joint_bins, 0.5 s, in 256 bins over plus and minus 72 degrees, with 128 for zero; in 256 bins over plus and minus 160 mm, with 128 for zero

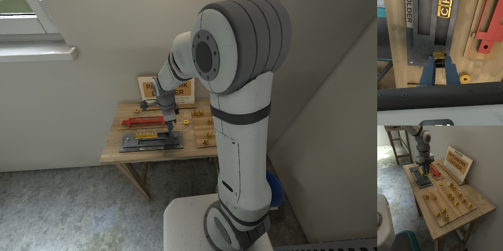R joints -24 16 118 -1 46 104, 463 176 884, 0 -1 -100, 98 18 0, 15. Torso joints 391. Camera 0 141 1419, 64 -7 -76, -11 -99 0

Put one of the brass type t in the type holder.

120 137 126 127 121 153 1 128
